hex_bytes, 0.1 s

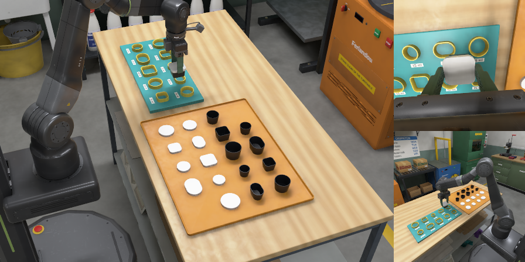R -65 1080 1564, 0 100 0, 34 0 -94, 56. Base. Camera 2015, 0 67 74, 100 -1 0

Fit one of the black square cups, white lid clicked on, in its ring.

75570B7FD80080080095D800800800
